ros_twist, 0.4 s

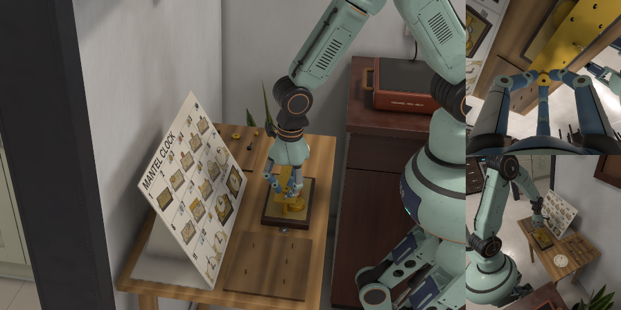R 393 76 903, 0 0 -100, -99 11 0, 19, tips 0 -18 146, 16 9 146, -15 9 146. Base. Camera 597 1303 1816, -5 -83 -55, -100 6 0

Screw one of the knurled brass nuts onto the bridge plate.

twist: {linear: {x: 0.003, y: 0.001, z: -0.017}, angular: {x: 0.00, y: 0.00, z: 0.00}}
gripper: {position: 0.004}
thumb: {thumb_x: 0.000, thumb_y: 0.000, thumb_z: 0.000}
index: {index_x: 0.000, index_y: 0.000, index_z: 0.000}
middle: {middle_x: 0.000, middle_y: 0.000, middle_z: 0.000}
cmd_vel: {linear: {x: 0.000, y: 0.000}, angular: {z: 0.000}}
